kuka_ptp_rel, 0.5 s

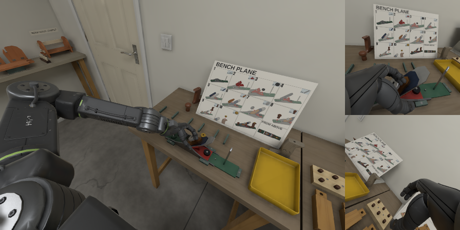R joints 133 116 -120 129 77 -47 7, 431 -400 1041, 41 9 -91, 89 19 42, 52, tips 11 7 104, 18 72 105, 3 72 105, -8 31 50, -17 32 45. L joints 98 68 -119 129 49 -25 102, 447 119 940, -8 -70 -71, -99 1 11, 42, tips 13 -12 105, 20 -65 106, 9 -67 105, -8 -34 56, -17 -33 50. Torso joints 697. Base. Camera 126 36 1374, 66 35 -67, 47 -88 0

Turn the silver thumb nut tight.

R: PTP_REL {A1 0.00, A2 -0.18, A3 -0.23, A4 -0.41, A5 0.17, A6 0.23, A7 -0.23}
R: GRIP(51.7)
L: PTP_REL {A1 -0.92, A2 -0.40, A3 -3.53, A4 -6.54, A5 3.88, A6 6.45, A7 -6.96}
L: GRIP(40.6)
L: SET_index({index_x 0.4, index_y -1.0, index_z 0.2})
L: SET_middle({middle_x -0.5, middle_y -3.2, middle_z 1.3})
